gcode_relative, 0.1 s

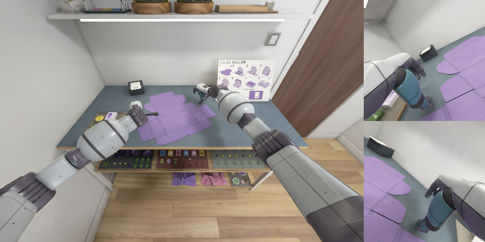R 1052 -121 861, 38 18 -91, 81 41 42, 52, tips 21 9 153, 22 108 155, 8 54 93. L 847 286 858, 38 18 -91, -81 -41 -42, 67, tips 21 -16 153, 30 -104 155, 6 -104 154. Base. Head 0 45. Camera 193 0 1447, 71 0 -70, 0 -100 0

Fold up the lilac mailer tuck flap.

T1 G91 G1 X-2.1 Y-0.9 Z-0.4 A0.0 B0.0 C0.0 S54.9
T2 G91 G1 X-1.9 Y0.0 Z0.4 A0.0 B0.0 C0.0 S73.7
T2 M100 (thumb) 0.1 0.9 -0.6
